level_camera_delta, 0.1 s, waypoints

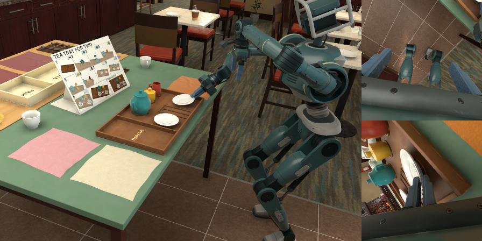R 131 771 1628, -74 62 -28, 57 79 23, 5. L 298 550 1449, 0 100 0, -5 0 100, 110. Base. Camera 810, 4 49 87, 100 -8 0

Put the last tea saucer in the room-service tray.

R500506501500500498499 L500500500 B500500500
